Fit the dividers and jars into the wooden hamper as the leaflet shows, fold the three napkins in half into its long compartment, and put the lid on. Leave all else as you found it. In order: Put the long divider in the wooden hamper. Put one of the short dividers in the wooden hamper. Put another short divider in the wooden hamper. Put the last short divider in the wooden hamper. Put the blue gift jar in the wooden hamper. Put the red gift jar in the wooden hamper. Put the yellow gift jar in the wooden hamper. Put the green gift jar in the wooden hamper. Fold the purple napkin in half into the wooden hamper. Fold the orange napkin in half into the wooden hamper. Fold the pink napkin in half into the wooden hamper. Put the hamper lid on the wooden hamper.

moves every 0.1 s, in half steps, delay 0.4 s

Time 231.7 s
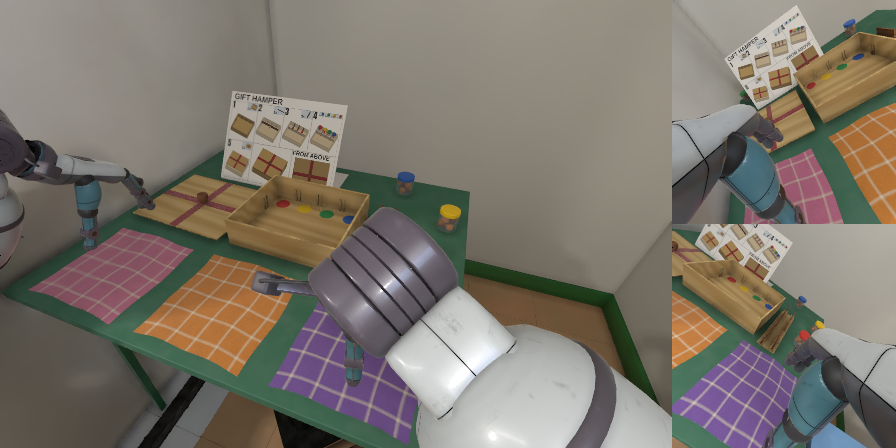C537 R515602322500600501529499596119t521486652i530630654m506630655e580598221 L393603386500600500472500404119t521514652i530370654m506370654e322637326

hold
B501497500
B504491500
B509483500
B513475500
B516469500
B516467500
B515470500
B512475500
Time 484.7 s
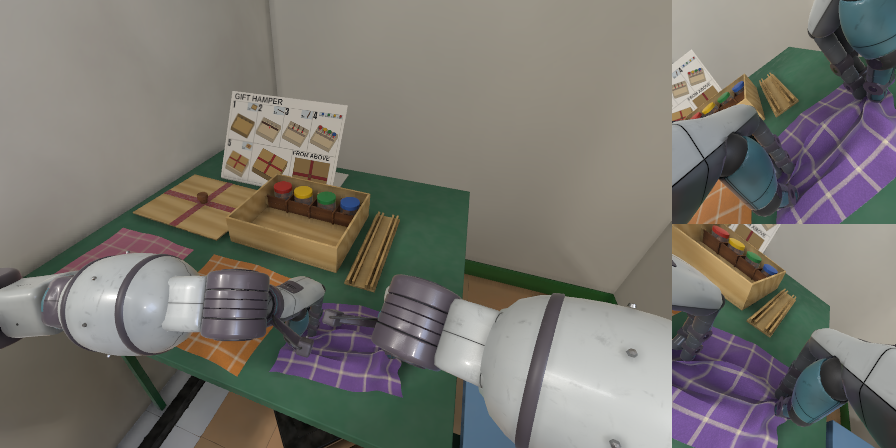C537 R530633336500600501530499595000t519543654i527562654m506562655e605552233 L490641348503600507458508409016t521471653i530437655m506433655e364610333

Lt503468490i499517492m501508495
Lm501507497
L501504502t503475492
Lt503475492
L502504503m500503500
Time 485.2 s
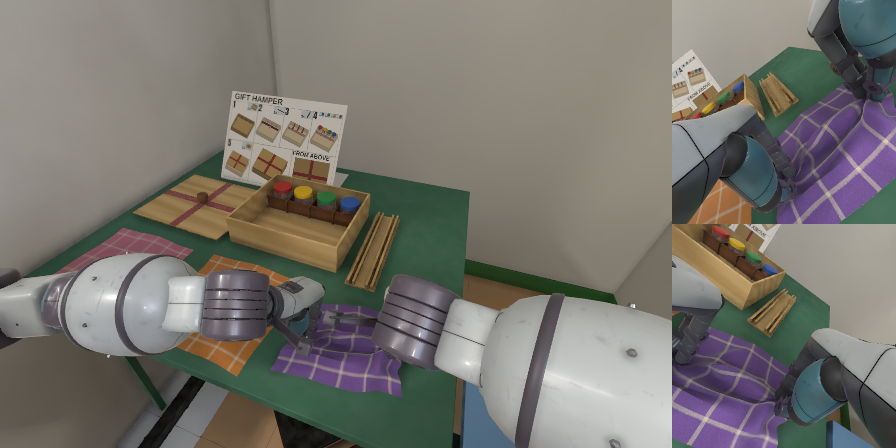C537 R530633336500600501530499595000t519543654i527562654m506562655e605552233 L490641348503600507458508409000t521462653i529443653m506439653e364610333

L500504504t503475492
L500504504
L500504504t503474491m500503498
hold
L500506504
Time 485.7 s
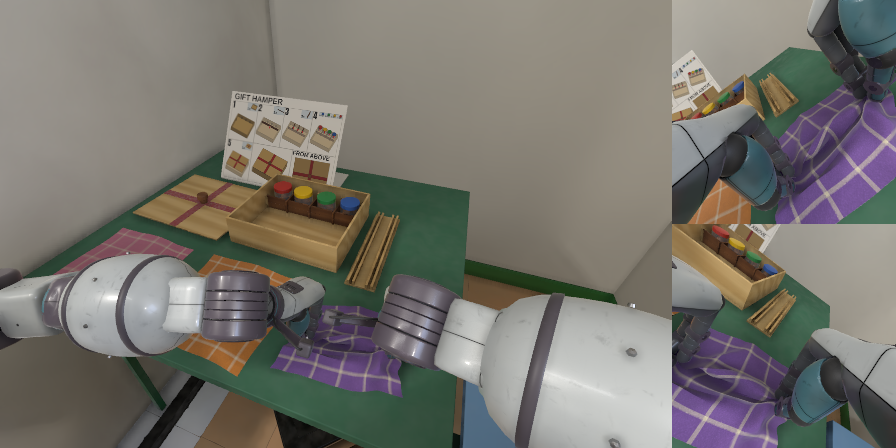C537 R530633336500600501530499595000t519543654i527562654m506562655e605552233 L490641348504600508458508409000t521460652i529442653m507445651e364611333

hold
hold
hold
hold
hold
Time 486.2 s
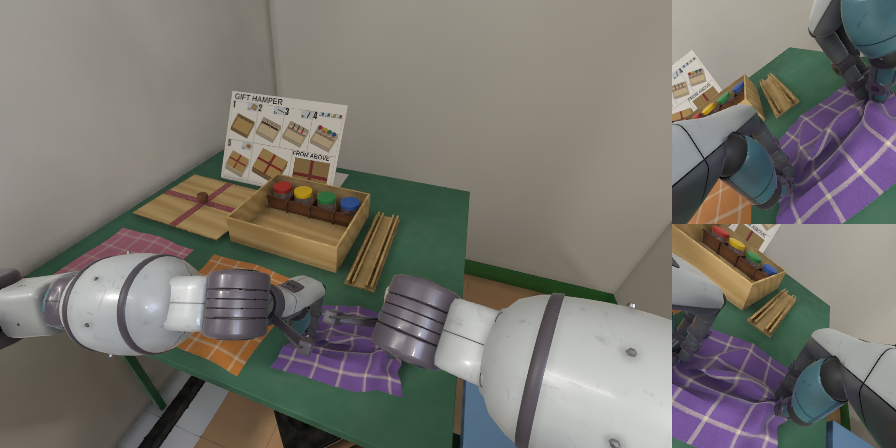C537 R530633336500600501530499595000t519543654i527562654m506562655e605552233 L491641349504600508458508409000t521459652i529441654m506445651e364611333

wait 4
L501504502
L502500503
L500494504e500490504
L499488503498500501500
L498482501
L500480500497500502500
L501478502
L502478503497500502500
L501480502
L499478503497500502500
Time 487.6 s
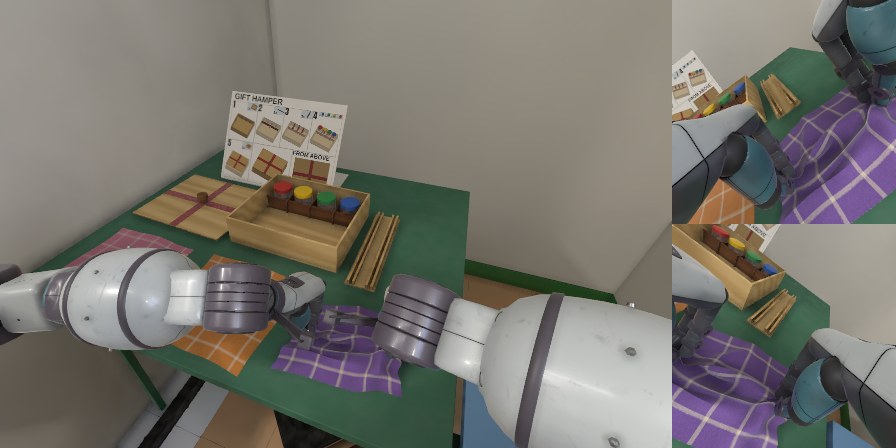C537 R530633336500600501530499595000t519543654i527562654m506562655e605552233 L491640349503600507458508409000t521459652i529441654m506445651e364609334

L498480501
L501482502498500501500
L502490499
L500492500
hold
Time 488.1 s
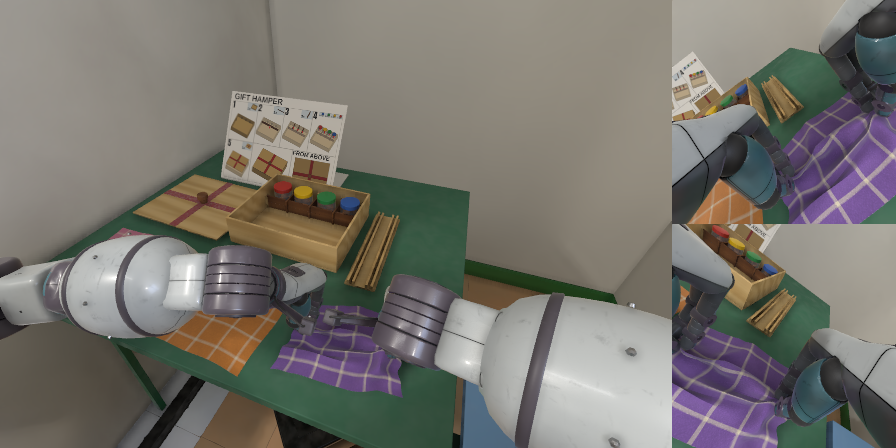C537 R530633336500600501530499595000t519543654i527562654m506562655e605552233 L491634350502600504458505409000t521459652i529441654m506445651e366606335

hold
hold
hold
Rt505531488i502482492m501491495 L501500502498500501500
Rt504517494i502495498m500503498 L501498502
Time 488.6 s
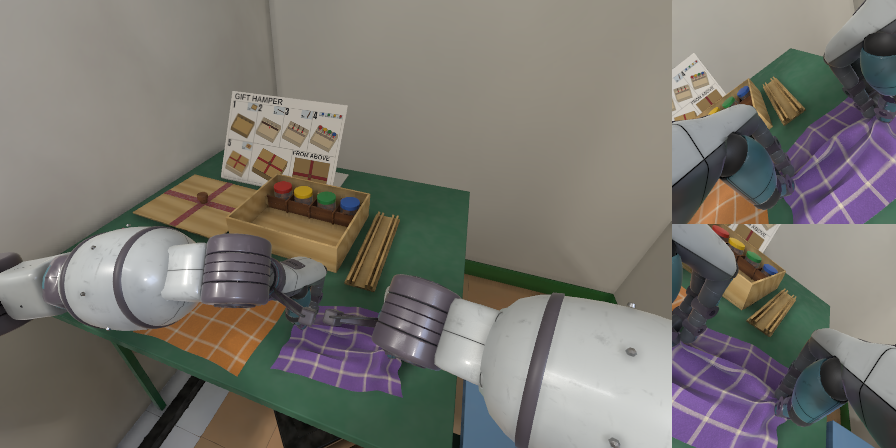C537 R530633336500600501530499595000t519543654i527562654m506562655e605552233 L491631350502600504458504409000t521459652i529441654m506445651e366605336

R500500500500502500500t503495498i502516501m500519500 L503494501e502490503
R500502500t503482499i502526501m500524500 L502490499
R501502502t502476501i502526500m500518500 L503488501
Rt500485501i501517499m500514500 L503488501498500501500
R501500502500502500500m500507500 L504488503
R500502500i500502500 L502486503
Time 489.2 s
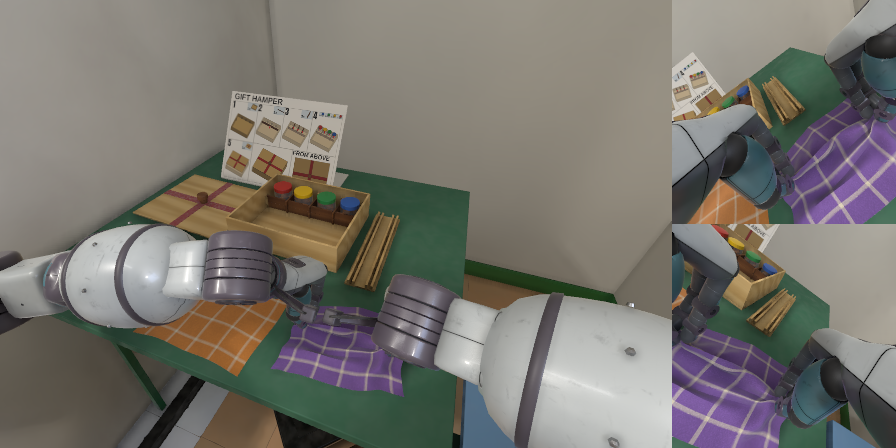C537 R530633336500600501531499595007t521544652i528569655m506573654e605551233 L491631350501600503458503409000t521459652i529441654m506445651e367604336

Rt500501500m500501500 L501488502
R500502500 L501486502498500501500
R501502502500502500500 L503488501
L504486503
L504488503498500501500
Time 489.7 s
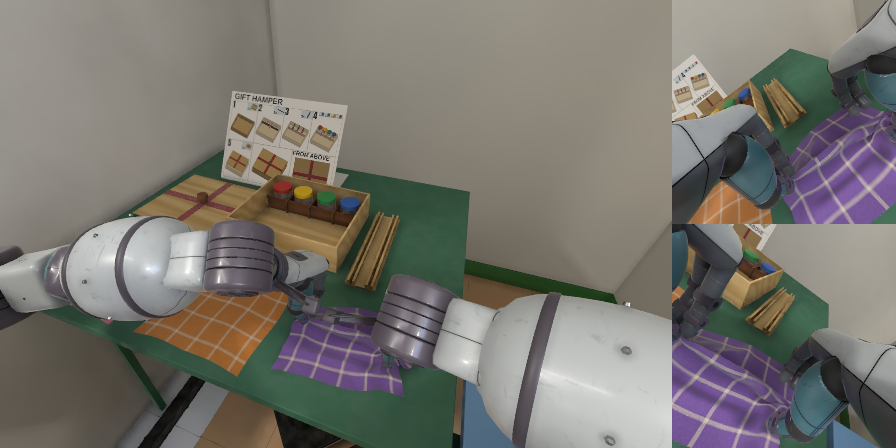C537 R530633336500600501532499595047t521524653i530592655m506591654e605552234 L491627350501600502458502409000t521459652i529441654m506445651e368602337

R500502500 L502486503
R500502500500502500500 L501488502
L501490502
hold
L501496502498500501500
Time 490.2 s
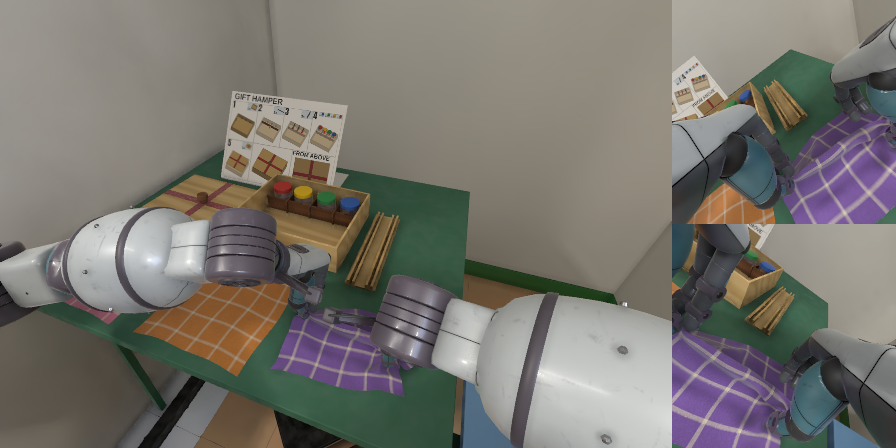C537 R530634337500600501533499594046t522525653i530591655m506591654e605552234 L492624351500600501458501409000t521459652i529441654m506445651e370601338

hold
hold
hold
hold
hold
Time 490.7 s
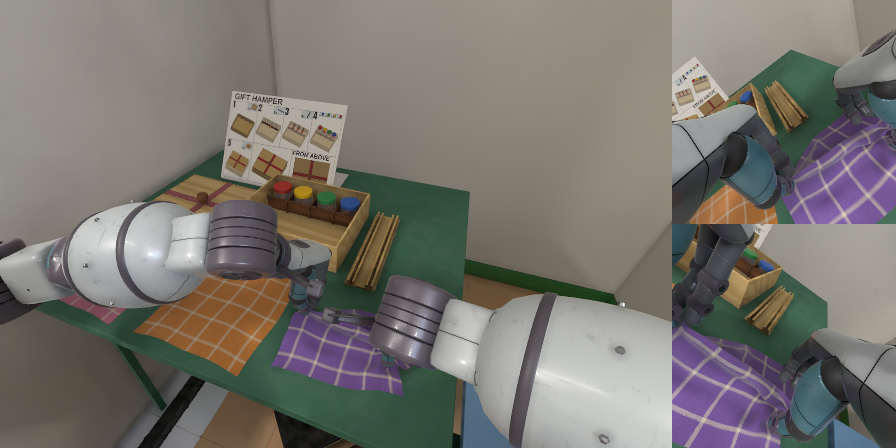C537 R530634337500600501534499594046t522525653i530591655m506591654e605552235 L492622351500600500458500409000t521459652i529441654m506445651e370600338

R498502501 L500500500500502500500
R497502502498498501500
R493504504498494501500 L500500500500504500500
R490506503500490500500 L500500500500506500500
R488508502500488500500 L500500500500508500500
R488506502500488500500 L500500500500508500500
R492504502500492500500
R496504500500494500500 L500500500500504500500
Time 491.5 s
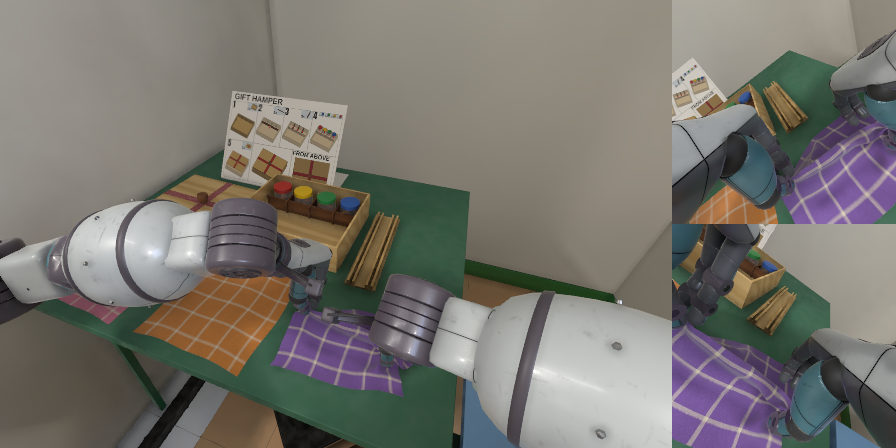C537 R529634337500600500531500595046t522525653i530591655m506591654e605552235 L492622351500600500456500410000t521459652i529441654m506445651e370600338

R497502499
hold
hold
Rt500504500i500496500m500497500
Rt500506500i500494500m500495500
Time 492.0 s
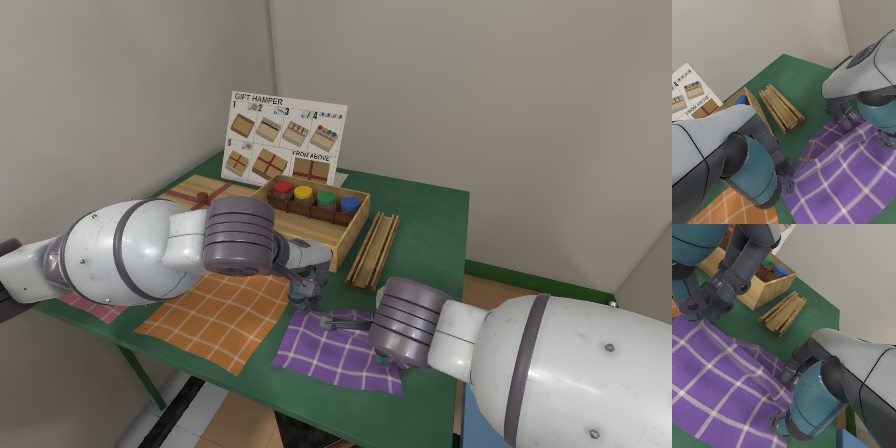C537 R527636337500600500524500597046t522525653i530591655m506591654e604553236 L492622351499600500452500412000t521459652i529441654m506445651e369600338

Ri500494500m500495500
Rt500505500i500494500m500495500
Rt500504500i500494500m500495500
Rt500505500i500494500m500495500
Rt499505500i500494500m500495500
Rt499505500i500494500m500495500
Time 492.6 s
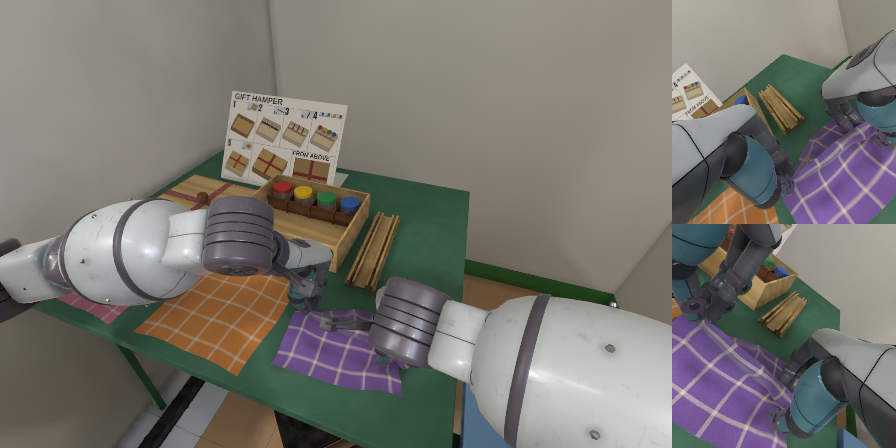C537 R527636337500600500524500597036t522530653i530586655m506587654e604553236 L492622351499600500452500412000t521459652i529441654m506445651e369600338

Rt500505500i500494500m500495500
Rt500505500i500494500m500495500
Rt500505500i500494500m500495500
Rt500505500i500494500m500495500
Rt500506500i500493500m500495500
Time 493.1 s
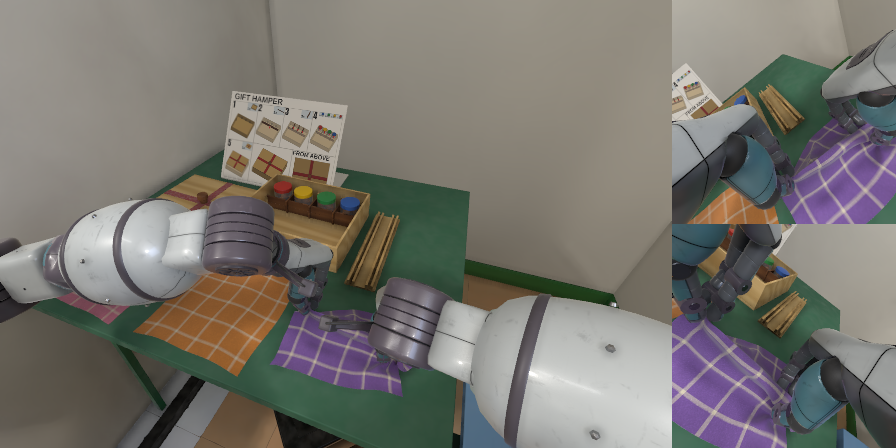C537 R527636337500600500524500597020t521537654i529577655m506579654e604553236 L492622351499600500452500412000t521459652i529441654m506445651e369600338

Rt500506500i500493500m500495500
Rt500506500i500493499m500495500
Rt500506500m500495500
Rt500506499m500495500
Rt500503499m500494500
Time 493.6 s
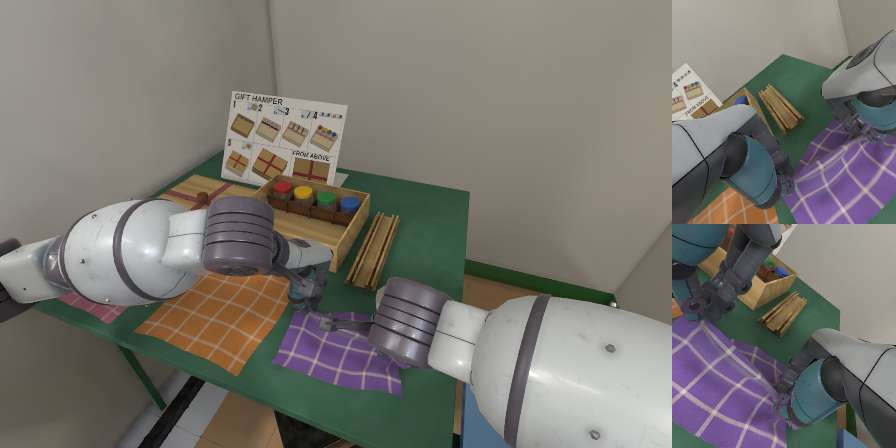C537 R527636337500600500524500597006t522544654i530569655m506572655e604553236 L492622351499600500452500412000t521459652i529441654m506445651e369600338

Rt501510497i500492497m500498499
Rt502520493i499485495m500496497
Rt503530488i499480491m501494495
Rt504532487i498477490m501492495
hold
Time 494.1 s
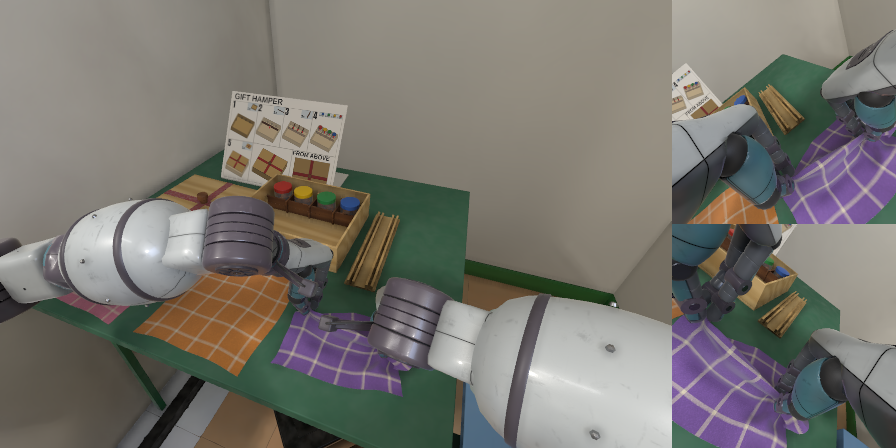C537 R527636337500600500524500597000t521547655i530565656m506564655e604553236 L492622351499600500452500412000t521459652i529441654m506445651e369600338

Rm500492496
hold
hold
Ri497479491
R500498500
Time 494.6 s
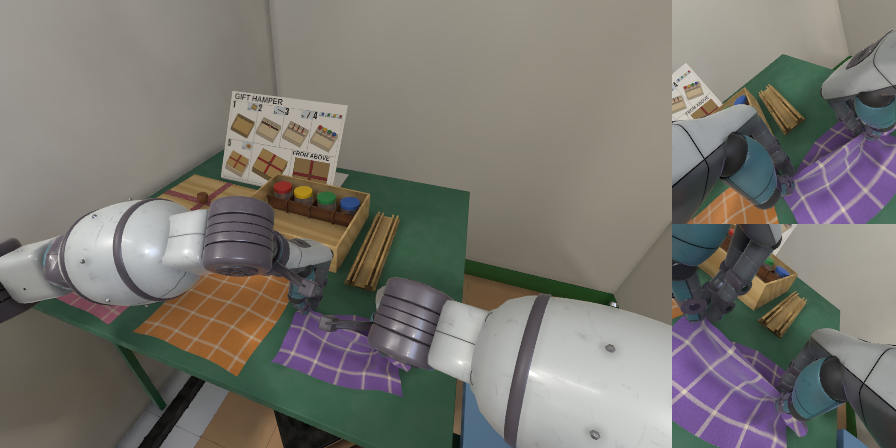C537 R527636337500600500524500597000t520549654i529565655m506563654e604553236 L492622351499600500452500412000t521459652i529441654m506445651e369600338

R500494500 L500498500500502500500
R502486499500498500500 L498496501e495492503
R503476498 L498492501e495490503
R505466497 L499486498e497492504
R504456500 L501480497e502490503
R503454498 L500478500
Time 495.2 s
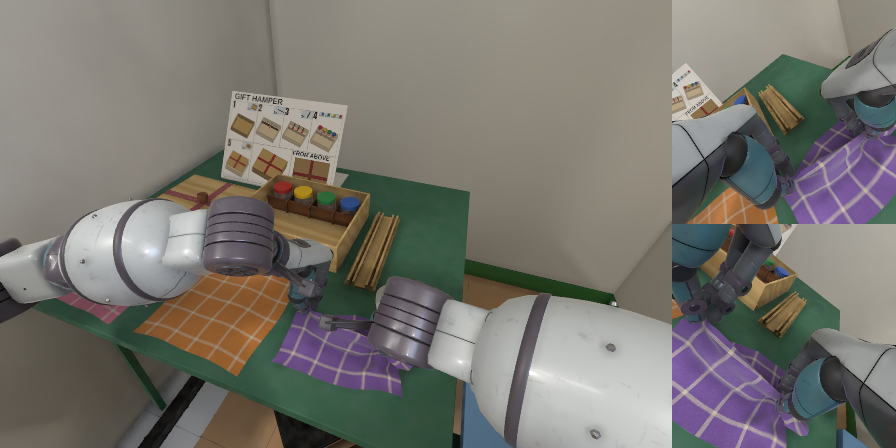C537 R527635337500600500524500597000t519549654i529563655m506563654e604552236 L492622351499600500452500413000t521459652i529441654m506445651e369600338

R504452500 L501474502
R503454498 L500474500
R502454499 L500472500
R502454499e500474491 L500472500
R500452500 L498470501
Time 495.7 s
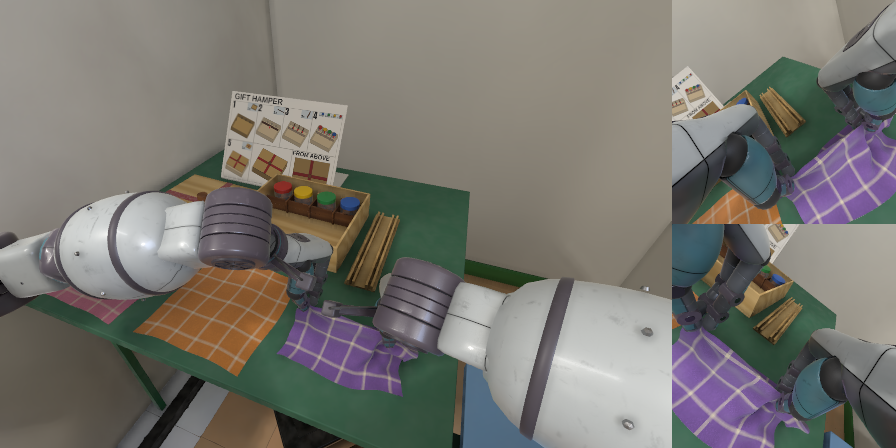C537 R528627337500600500523500597000t519549654i529563655m506563654e605549233 L492619351500600500451500413000t521459652i529441654m506445651e369597339

R501452502 L498470501
R500454500 L500468500
R503456501 L500470500
R502462499 L500474500
R500472500 L500480500
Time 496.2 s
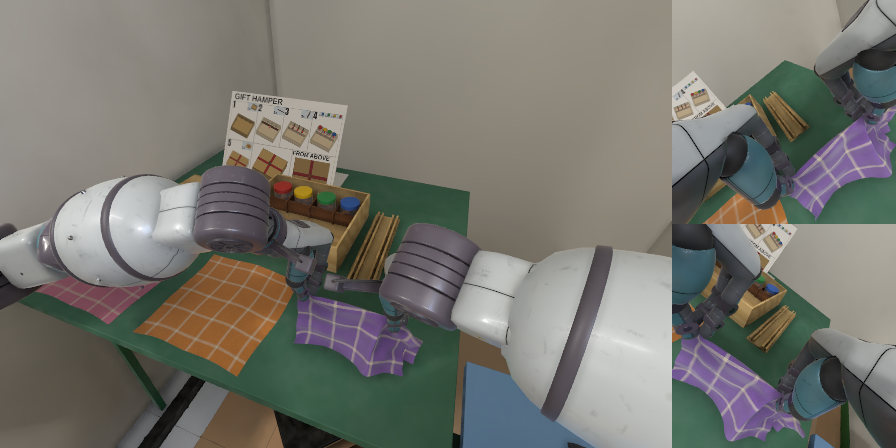C537 R529615337500600500523500597000t519549654i529563655m506563654e605544230 L492612351500600500451500413000t521459652i529441654m506445651e370594340

R500482500 L500486500e500486504
R501490502 L500492500
hold
L500500500
hold
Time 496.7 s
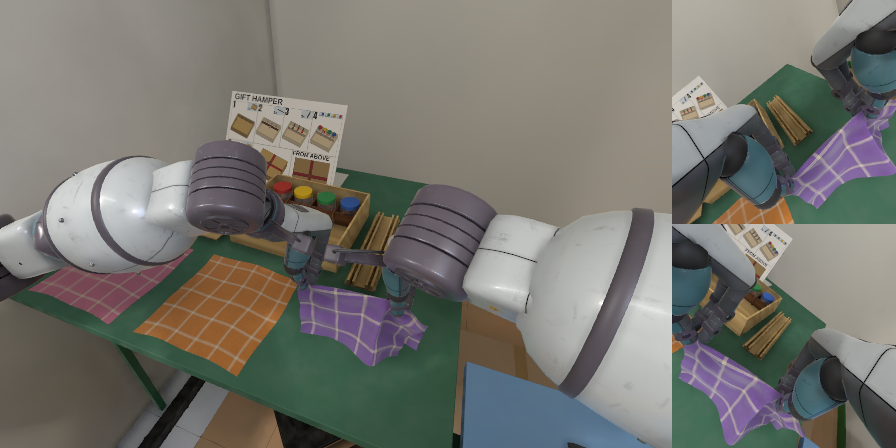C537 R529606337500600500523500597000t519549654i529563655m506563654e605540229 L492605351500600500451500413000t521459652i529441654m506445651e372591341

hold
hold
hold
hold
hold
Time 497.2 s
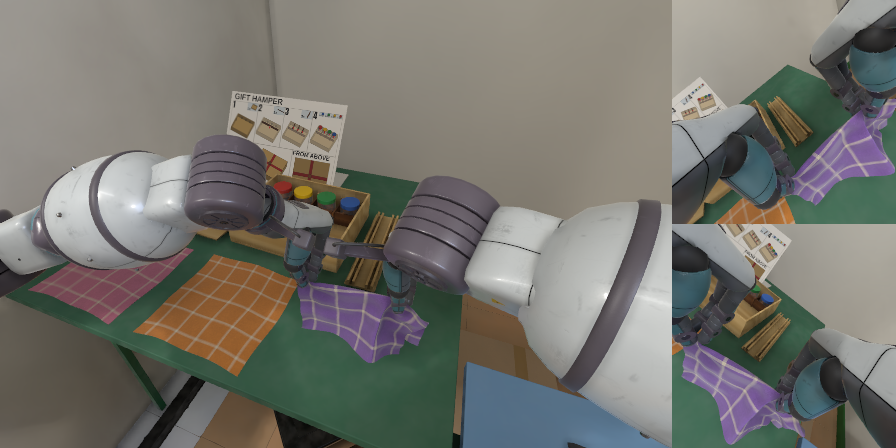C537 R529604337500600500523500597000t519549654i529563655m506563654e605540229 L492604351500600500451500413000t521459652i529441654m506445651e372589342

hold
hold
hold
hold
hold
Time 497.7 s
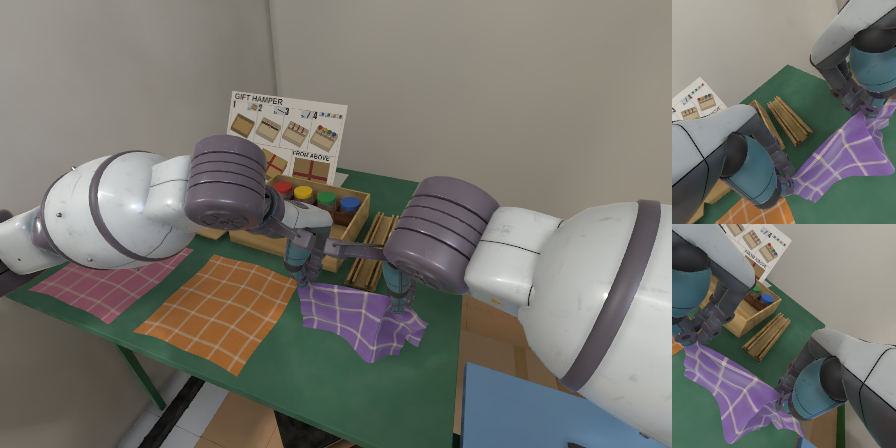C537 R529604337500600500523500597000t519549654i529563655m506563654e605540229 L492604351500600500451500413000t521459652i529441654m506445651e372589342

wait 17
R497498504 L497498504
R493496508501500502500 L493494508
R488490516502500503500e493488513 L488486516501500502500
R482486521500500504500 L482480524502500503500
R475478533501502506500 L475472533503500505500
R467476539504502507500 L468466541502500508500
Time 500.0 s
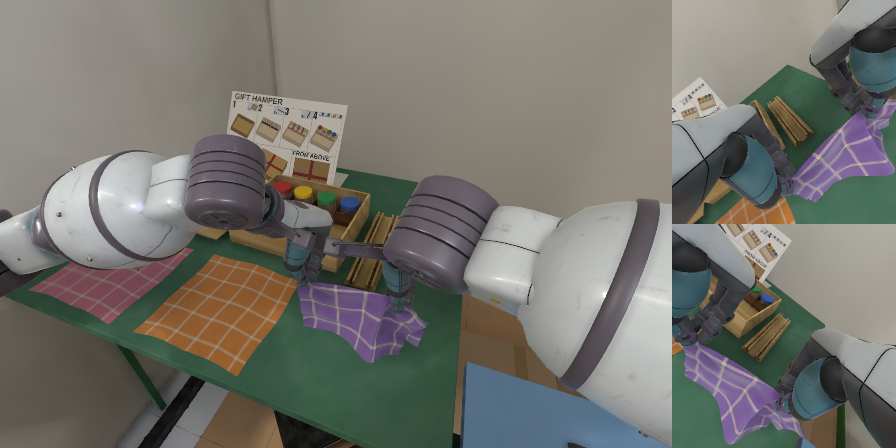C537 R529604337500600500523500597000t519549654i529563655m506563654e605540229 L492604351500600500451500413000t521459652i529441654m506445651e372589342

R462472547504500507500 L465460547502500508500
R461470549504500507500 L462458551503502510500
R461468552505500509500e477480545 L461456552505502509500
R459470553505500509500 L461454552505500509500
R458468551505500509500 L461454552505500509500e478462501
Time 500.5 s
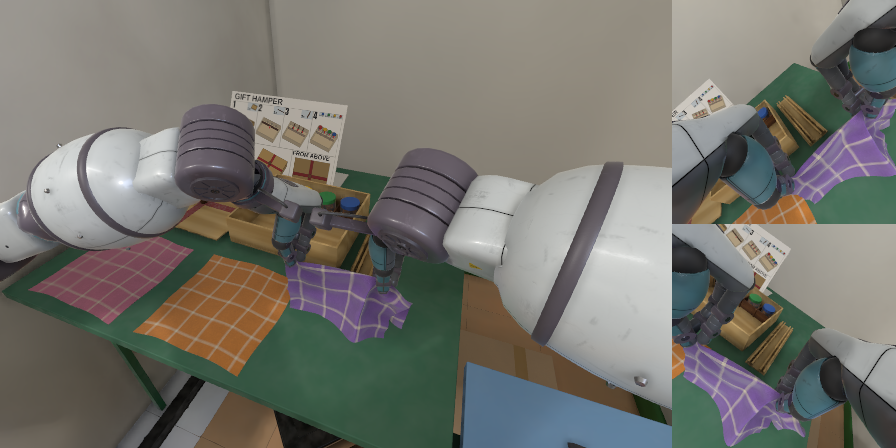C537 R523600343496600501524500597000t519549654i529563655m506563654e602537235 L487598357496600501451499413000t521459652i529441654m506445651e369585342

R461468552505500509500 L461456552505500509500e479462500
R462470554505502509500 L462458554505500509500e477464499
R462472556503502510500 L464458555505500509500
R464476559504500511500 L467460560503502510500
R469476563506500510500 L469464563503500510500
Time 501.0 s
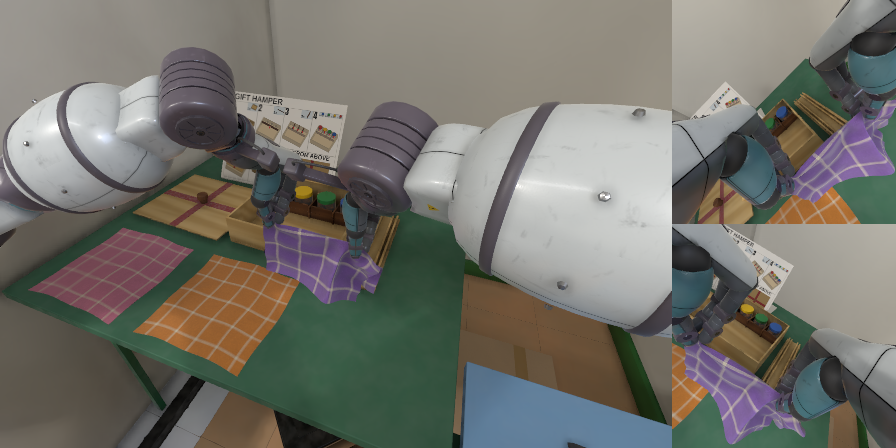C537 R511591357489599504523498597000t519549654i529563655m506563654e596533247 L476586372488599505451498413000t521459652i529441654m506445651e364576342

R474482568506500510500 L476466567505500509500
R476484571506500510500e472502544 L479472569506500510500
R482488574506500510500e472502541 L484474573506500510500
R486492577506500510500 L488478576505500509500
R491496578505502509500 L493482577505500509500
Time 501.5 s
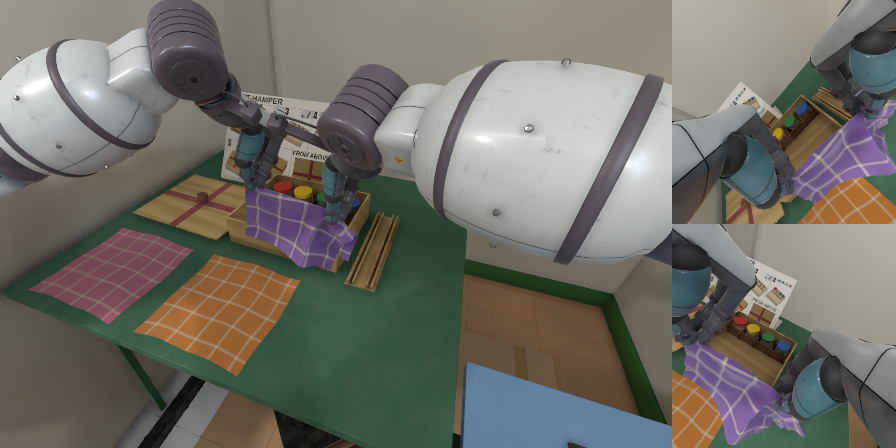C537 R502584372480598507524498597000t519549654i529563655m506563654e589532259 L466576386480598507451496413000t521459652i529441654m506445651e361568342

R496500578507502508500 L498486577507502508500
R499502579506500506500 L502490577506502506500e529476507
R503502579506500506500 L505494578505500504500
R509502580e467512539 L509496580504500503500
R513504580e464508539 L513500580504500503500
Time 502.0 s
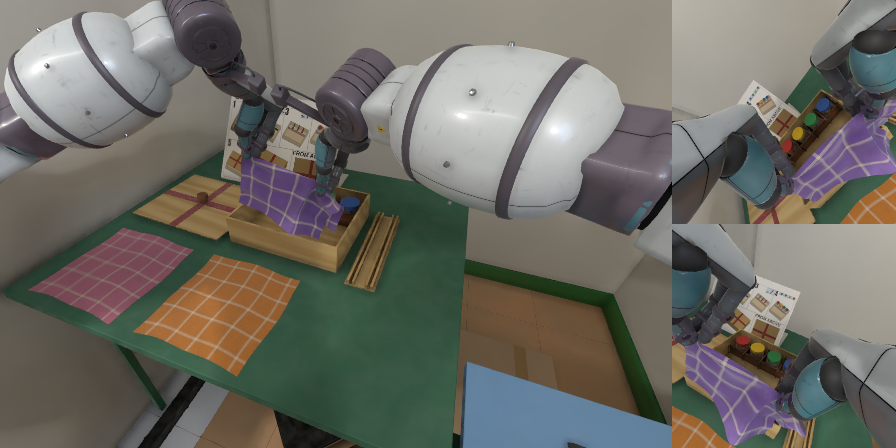C537 R497582391472596510525497597000t519549654i529563655m506563654e582533270 L462570405472595510451495413000t521459652i529441654m506445651e364562343

R517506580503500501500e463510539 L516502578
R521510578 L518508577
R524508579 L521508578
R521510578 L523510577
R521508573 L521508573
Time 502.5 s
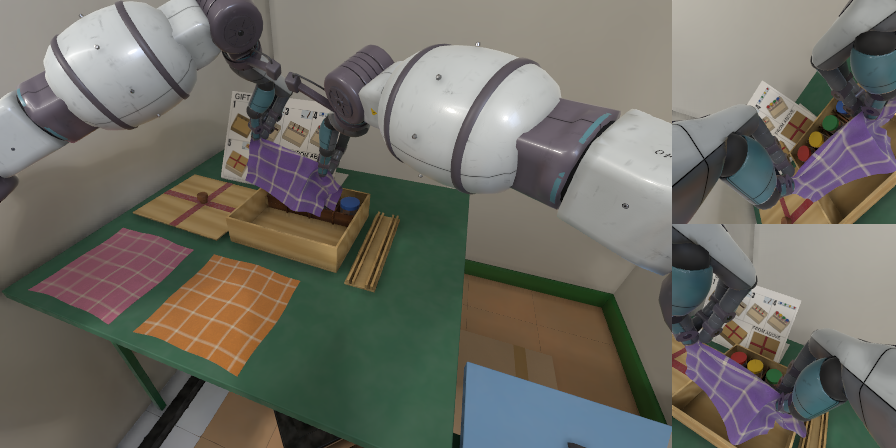C537 R497582409469594512525496597000t519549654i529563655m506563654e573536280 L463569423468594512451494413000t521459652i529441654m506445651e373557345

R519508565 L517508566
R516506553 L514506554
R513504543 L513504543
R510502529 L510500529
R506500519 L507500517
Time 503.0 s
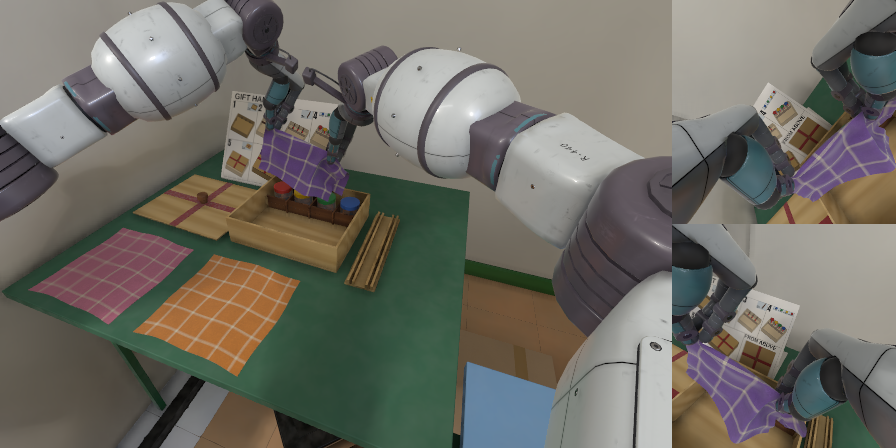C537 R502584430468594512524496597000t519549654i529563655m506563654e561542291 L468571444468594512452494413000t521459652i529441654m506445651e388555346

L502500508
hold
hold
hold
hold
